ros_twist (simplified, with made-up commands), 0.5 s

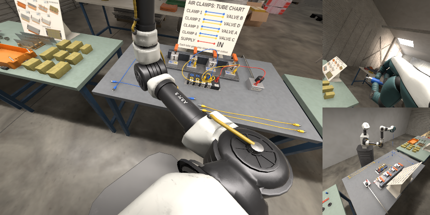R 592 -252 517, 75 11 -65, 66 -14 74, 2, tips 19 34 106, 18 57 108, 6 45 62, -10 43 56, -22 42 50. Base. Camera 103 -49 503, 43 -38 -82, -59 -80 6

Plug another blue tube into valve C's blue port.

twist: {linear: {x: 0.000, y: -0.001, z: 0.000}, angular: {x: 0.00, y: 0.00, z: 0.00}}
gripper: {position: 0.000}
thumb: {thumb_x: 0.000, thumb_y: 0.000, thumb_z: 0.000}
index: {index_x: 0.000, index_y: 0.000, index_z: 0.000}
middle: {middle_x: 0.000, middle_y: 0.000, middle_z: 0.000}
ring: {ring_x: 0.000, ring_y: 0.000, ring_z: 0.000}
little: {little_x: 0.000, little_y: 0.000, little_z: 0.000}
cmd_vel: {linear: {x: 0.007, y: -0.002}, angular: {z: -0.353}}
